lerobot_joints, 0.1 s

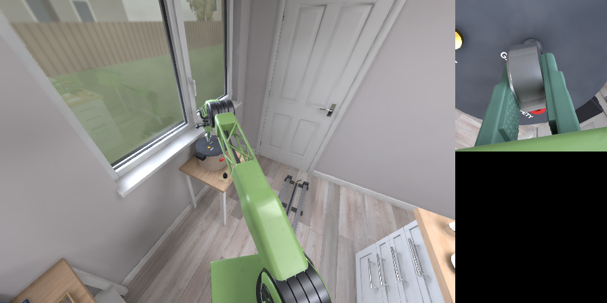R joints -11 69 51 0 60 -102, 1123 202 263, 0 0 -100, 93 38 0, 21. Torso joints 838. Base. Head -8 41. Camera 23 183 1048, 75 -10 -66, -14 -99 0
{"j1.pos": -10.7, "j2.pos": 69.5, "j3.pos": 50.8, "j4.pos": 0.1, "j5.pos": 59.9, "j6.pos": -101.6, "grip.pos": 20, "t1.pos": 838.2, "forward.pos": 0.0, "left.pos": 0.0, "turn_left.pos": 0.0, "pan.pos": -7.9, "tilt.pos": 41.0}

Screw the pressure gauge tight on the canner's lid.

{"j1.pos": -10.8, "j2.pos": 69.5, "j3.pos": 50.8, "j4.pos": 0.1, "j5.pos": 59.9, "j6.pos": -95.2, "grip.pos": 0, "t1.pos": 838.2, "forward.pos": 0.0, "left.pos": 0.0, "turn_left.pos": 0.0, "pan.pos": -7.7, "tilt.pos": 41.0}
